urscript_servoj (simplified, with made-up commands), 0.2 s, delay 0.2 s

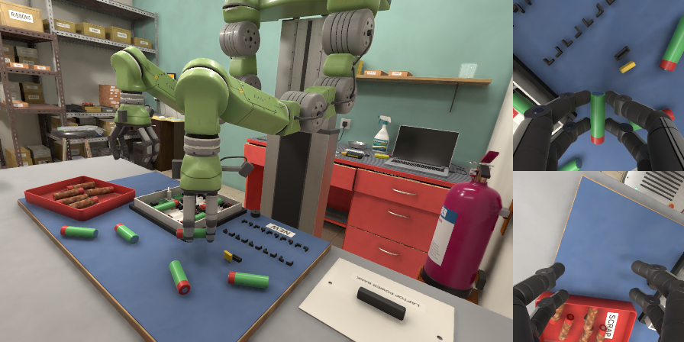R joints 6 -13 61 71 105 165 -16, 476 -239 106, 0 0 -100, -41 91 0, 77, tips 18 -46 146, 18 46 147, -18 46 147, -18 -46 147. L joints -4 9 53 41 46 -129 -82, 578 161 60, 0 0 -100, 68 73 0, 12, tips 19 13 147, 18 -15 147, -18 -15 146, -18 14 146. Torso joints 708. Base. Camera 878 488 314, -78 -55 -28, -59 80 9
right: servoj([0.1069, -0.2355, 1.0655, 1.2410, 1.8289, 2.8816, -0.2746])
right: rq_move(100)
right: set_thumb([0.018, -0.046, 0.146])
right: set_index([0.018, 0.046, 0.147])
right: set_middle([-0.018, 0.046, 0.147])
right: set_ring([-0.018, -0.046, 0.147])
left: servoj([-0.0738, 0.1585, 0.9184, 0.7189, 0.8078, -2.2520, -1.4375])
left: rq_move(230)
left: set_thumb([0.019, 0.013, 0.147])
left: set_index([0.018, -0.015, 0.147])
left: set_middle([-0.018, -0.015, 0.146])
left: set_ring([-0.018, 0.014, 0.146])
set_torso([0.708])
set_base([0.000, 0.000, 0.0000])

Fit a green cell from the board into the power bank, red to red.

right: servoj([0.1075, -0.2378, 1.0671, 1.2422, 1.8289, 2.8820, -0.2754])
left: servoj([-0.0990, 0.0896, 1.0228, 0.7305, 0.8523, -2.2954, -1.3018])
left: rq_move(255)
left: set_thumb([0.019, -0.002, 0.141])
left: set_index([0.018, 0.006, 0.137])
left: set_middle([-0.018, 0.005, 0.138])
left: set_ring([-0.018, -0.005, 0.138])
set_base([0.000, 0.000, 0.0001])
